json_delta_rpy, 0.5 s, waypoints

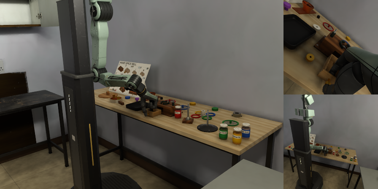R 250 -230 849, 0 0 -100, 99 11 0, 11, tips 20 34 149, 21 76 150, 8 52 80, -13 50 71. Base. Camera -721 -1520 1391, 56 79 -25, 81 -59 -3

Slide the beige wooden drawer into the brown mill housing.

{"arm": {"position": {"x": -6.8, "y": -10.7, "z": 12.2}, "rotation": {"roll": -0.1, "pitch": -0.1, "yaw": 5.6}, "grip": 0.00, "thumb": {"thumb_x": 1.9, "thumb_y": 13.3, "thumb_z": -3.9}, "index": {"index_x": 1.8, "index_y": -12.8, "index_z": -3.5}, "middle": {"middle_x": 0.0, "middle_y": 1.0, "middle_z": -3.0}, "ring": {"ring_x": 0.0, "ring_y": 1.0, "ring_z": -3.0}}}
